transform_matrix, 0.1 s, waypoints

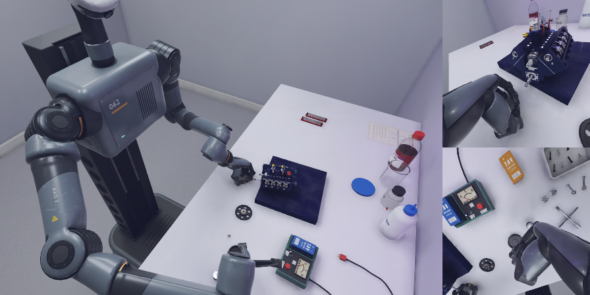R 561 -119 103, -39 82 -42, 17 -38 -91, 0, tips 24 43 81, 23 47 124, 6 44 75, -13 40 67. L 439 170 -1, 30 -19 -93, -34 -94 8, 0, tips 18 -33 107, 25 -55 109, 6 -44 67, -13 -41 60. Camera 672 -424 832, -35 61 -71, 87 50 0
right matrix: 0.905 0.167 -0.391 0.561 0.425 -0.383 0.820 -0.119 -0.012 -0.909 -0.417 0.103; gripper: 0.000; thumb: 0.024 0.043 0.081; index: 0.023 0.047 0.124; middle: 0.006 0.044 0.075; ring: -0.013 0.040 0.067
left matrix: 0.888 -0.345 0.304 0.439 -0.298 -0.936 -0.188 0.170 0.350 0.076 -0.934 -0.001; gripper: 0.000; thumb: 0.018 -0.033 0.107; index: 0.025 -0.055 0.109; middle: 0.006 -0.044 0.067; ring: -0.013 -0.041 0.060

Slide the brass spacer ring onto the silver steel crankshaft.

right matrix: 0.907 0.166 -0.387 0.562 0.421 -0.385 0.821 -0.119 -0.013 -0.908 -0.419 0.103; thumb: 0.025 0.045 0.081
left matrix: 0.893 -0.329 0.308 0.439 -0.283 -0.941 -0.186 0.170 0.351 0.078 -0.933 -0.002; gripper: 0.005; thumb: 0.018 -0.029 0.107; index: 0.026 -0.059 0.109
